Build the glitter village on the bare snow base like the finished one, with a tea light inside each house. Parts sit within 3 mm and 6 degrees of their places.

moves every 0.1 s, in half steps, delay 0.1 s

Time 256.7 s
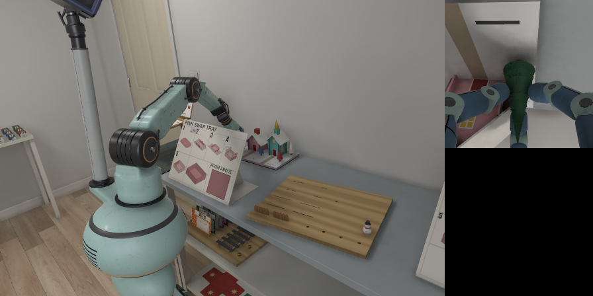C522 R512658657540588526473485595022t500481647i516510647m483510647e459563570

R499502498
R499502498
R499502498
hold
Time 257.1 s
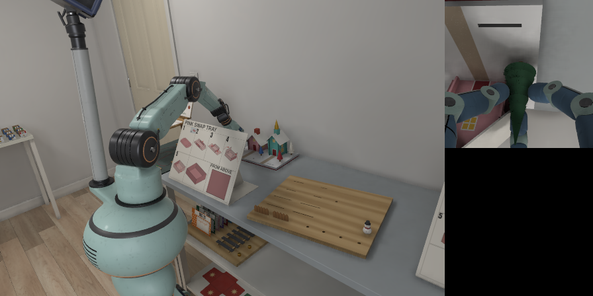C522 R512659657540588526473485595022t500481647i516510647m483510647e459563569

hold
hold
Rt500492500i507504500m493504500
hold
hold
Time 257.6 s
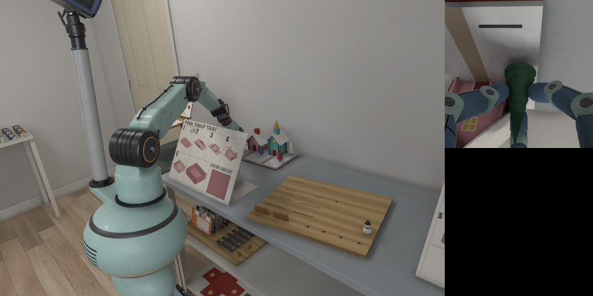C522 R512659657540588526473485595026t500479647i518510647m482510647e459563569

hold
hold
hold
hold
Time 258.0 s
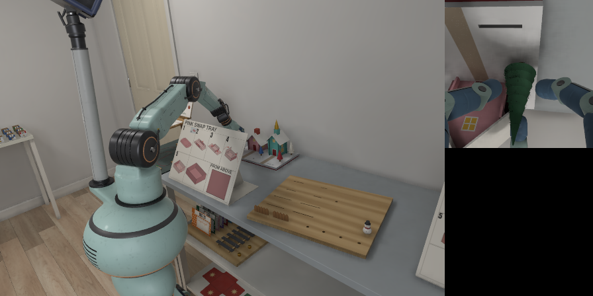C522 R512659657540588526473485595038t500473647i523514647m477514647e459563569

hold
R500492500
R500478500
R500466500
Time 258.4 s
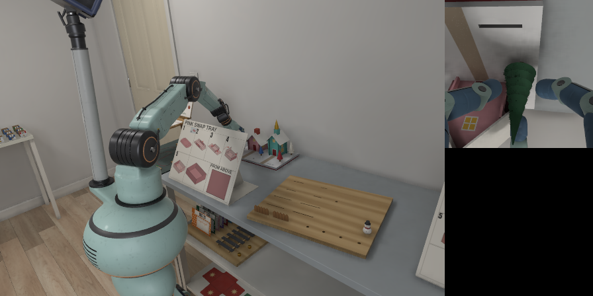C522 R512658657540588526473485595038t500473647i523514647m476514647e459562569

R500460500
R501460496
R505456490
R514462472498500501500
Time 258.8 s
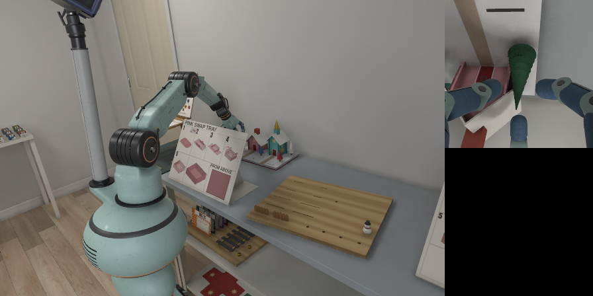C522 R512650656540588526473485595038t500473647i523514647m476514647e458557568

R525472447496498501500
R536486425495498504500
R544496411494496506500
R546504404493496504500
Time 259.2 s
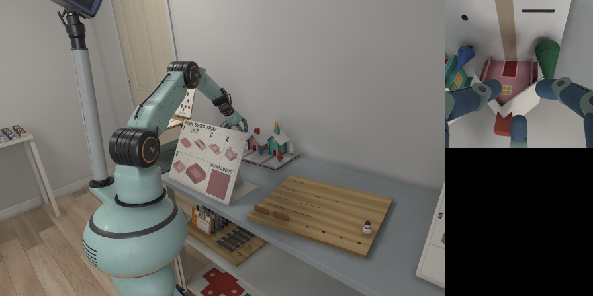C522 R517644646539589524472486595038t500473647i523514647m476514647e461546561

R545504403493496504500
R547504402493496504500
R548504404493496504500
R547504402494496506500
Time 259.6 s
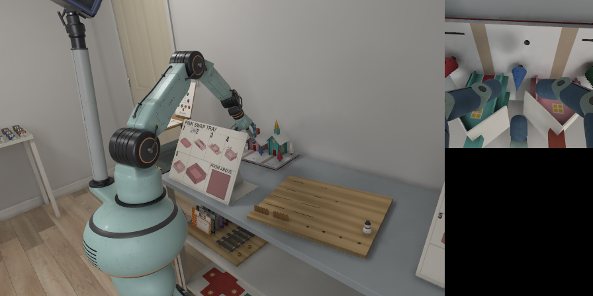C522 R527645624535591522469489595038t500473647i523514647m476514647e467537551

R545504403494496506500
R544504405495496504500
R548504404493496504500
R548502404493496504500
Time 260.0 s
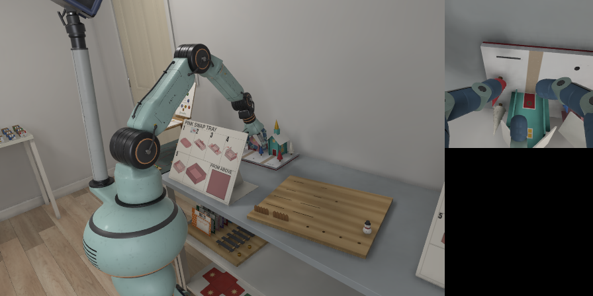C522 R536646603531593519466492594038t500473647i523514647m476514647e474531542

R546504404493496504500
R546504404493494504500
R547504402494496506500
R545506403496496506500
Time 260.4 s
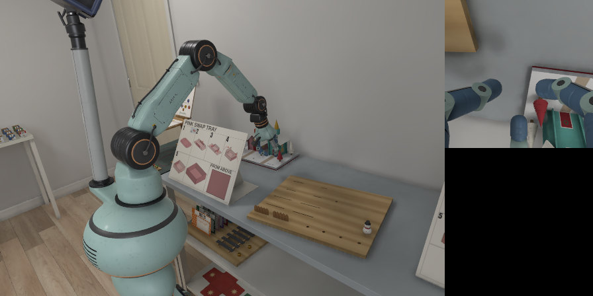C522 R546647582527595516463495593038t500473647i523514647m476514647e480528532

R545506403495496504500
R545504403493496504500
R547504402493494504500
R546506404495494504500
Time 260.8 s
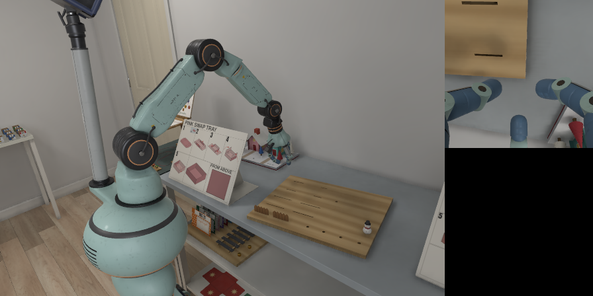C522 R556648560523597513461497592038t500473647i523514647m476514647e486528523

R546504404495496504500
R546504404493496504500
R546504404493496504500
R546504404495496504500
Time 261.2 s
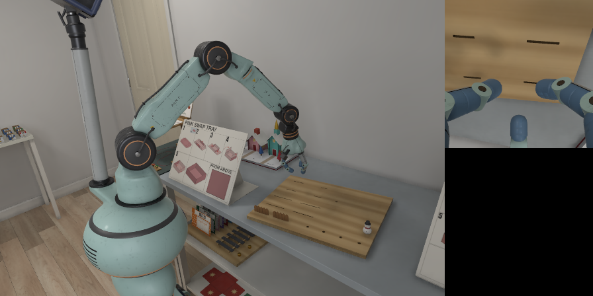C522 R566649539519598510457499590038t500473647i523514647m476514647e492530513

R545504403495496504500
R545506403495496504500
R546506404496496506500
R544504405494496506500
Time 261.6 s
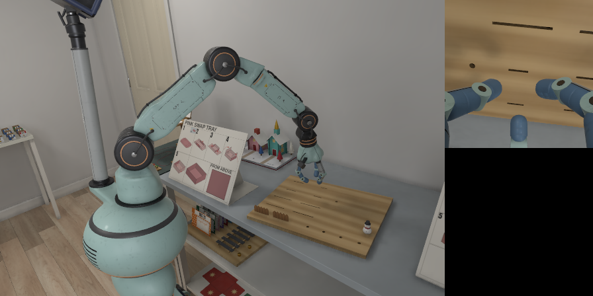C522 R576650518515599507454500589038t500473647i523514647m476514647e499534503

R545504403493494504500
R546504404495494504500
R546504404495496504500
R546504404495496504500
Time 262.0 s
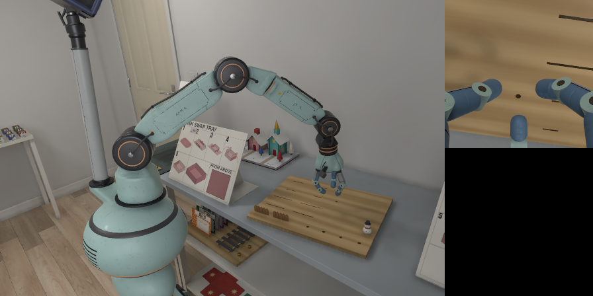C522 R585651496510599504450502587038t500473647i523514647m476514647e506542493

R547506402495496504500
R545506407496496506500
R545508407496496506500
R537512422495496504500
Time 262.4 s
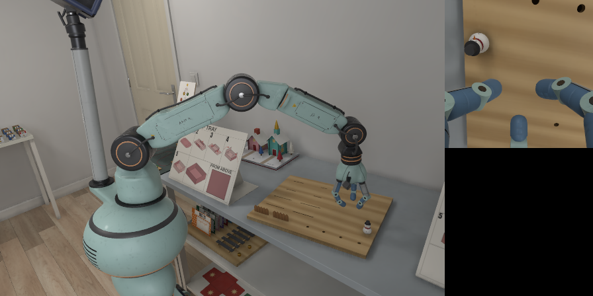C522 R595651475506600501448502585038t500473647i523514647m476514647e512555483

R526520445
R514518472
R507508489
hold
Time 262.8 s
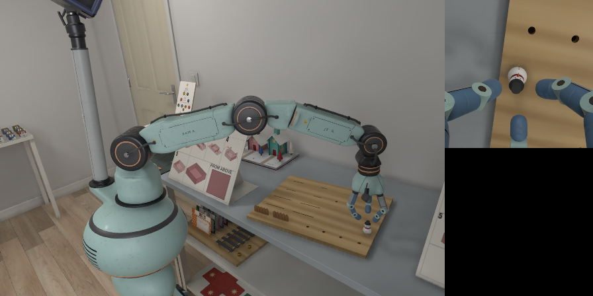C522 R601655463504600499446503584038t500473647i523514647m476514647e516569476

R501500502500498500500
hold
hold
R500524500t500506500i496497500m505497500
